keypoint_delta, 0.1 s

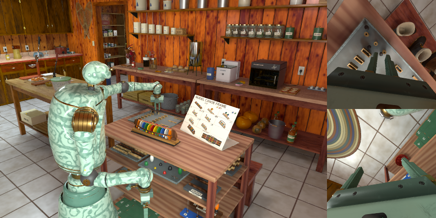R -97 951 1052, 0 100 0, -15 0 99, 110. L -49 704 1979, 2 98 18, 99 0 -11, 22. Base. Camera 1569, 0 34 94, 100 0 0

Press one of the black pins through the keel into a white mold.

R500500500 L500507500 B500500500
